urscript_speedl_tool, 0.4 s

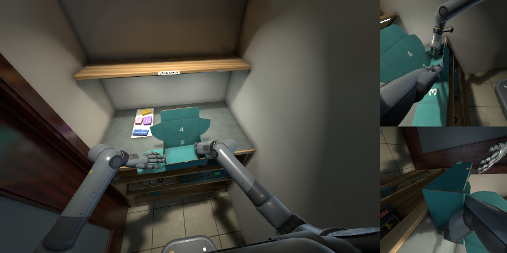R 74 648 475, -1 68 73, -98 13 -14, 4, tips 16 38 122, 24 58 124, 6 58 123, -13 57 120. L -222 589 286, -1 100 -9, -79 -6 -61, 28, tips 58 -103 74, 33 -143 96, 6 -152 102, -22 -144 97. Base. Camera 1525, 0 70 71, 100 0 0

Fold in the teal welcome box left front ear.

speedl(in_tool([0.000, 0.000, 0.000, 0.00, 0.00, 0.00]), a=5) # right
rq_move(255) # right
set_thumb([0.000, 0.000, 0.000]) # right
set_index([0.000, 0.000, 0.000]) # right
set_middle([0.000, 0.000, 0.000]) # right
set_ring([0.000, 0.000, 0.000]) # right
speedl(in_tool([0.015, 0.181, 0.119, 0.27, -0.13, -0.25]), a=5) # left
rq_move(180) # left
set_thumb([0.000, 0.000, 0.000]) # left
set_index([0.000, 0.000, 0.000]) # left
set_middle([0.000, 0.000, 0.000]) # left
set_ring([0.000, 0.000, 0.000]) # left
set_base([0.000, 0.000, 0.000])
